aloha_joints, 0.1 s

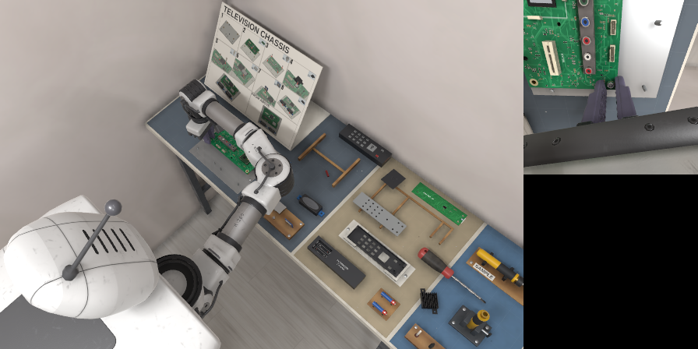R joints -3 93 -92 86 -87 89 165, 638 414 28, 0 0 -100, -97 -25 0, 14. Torso joints 542. Base. Camera 245 -395 1282, 28 41 -87, 70 -71 -10
[-0.054, 1.625, -1.602, 1.502, -1.513, 1.546, 2.872, 0.13, 0.542, 0.000, 0.000, 0.000]

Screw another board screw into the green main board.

[-0.034, 1.651, -1.576, 1.527, -1.489, 1.571, 2.790, 0.13, 0.542, 0.000, 0.000, 0.000]
